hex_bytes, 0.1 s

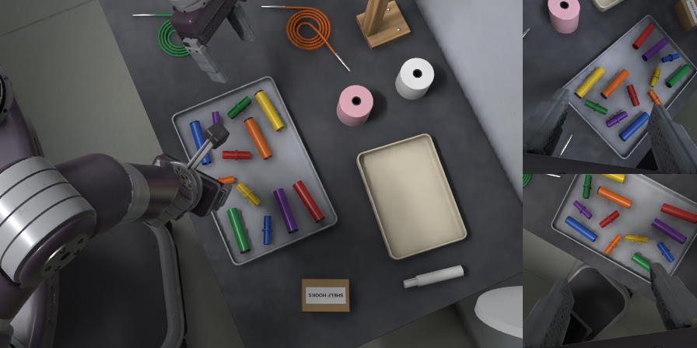R -97 1134 261, 13 95 30, 89 3 -46, 77. L -50 1166 472, 41 82 -40, -50 -17 -85, 79. Base. Camera 1370, 0 97 23, 100 0 0

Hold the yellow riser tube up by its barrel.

8A27968567778688853997F87D78977AD81B8A9346800800800
